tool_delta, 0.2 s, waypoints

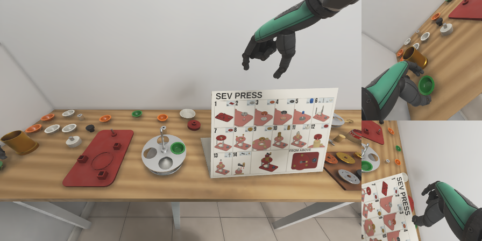R 217 102 338, 25 94 23, -65 -1 76, 43, tips 15 7 124, 15 87 125, 7 44 75, -10 40 66, -21 39 59. L -694 399 226, 0 100 1, -18 1 -98, 65, tips 15 -7 124, 23 -87 126, 6 -87 125, -10 -40 66, -21 -39 59. Base. Head 0 32. Camera 436, 0 64 77, 100 0 0

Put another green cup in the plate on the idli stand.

R500500500500500500499t500500500i500500500m500500499r500500500l500500500 L500500512500501500499t500500500i500500500m500500500r500500499l499500500 B500500500
